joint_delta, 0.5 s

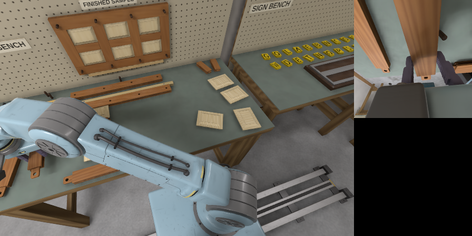R joints -57 59 5 55 -27 79 35, 408 583 61, 0 0 -100, 7 -100 0, 42. Torso joints 506. Base. Camera 10 162 635, 56 -19 -80, -31 -95 0

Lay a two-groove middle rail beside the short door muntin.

R597361507797558310513491
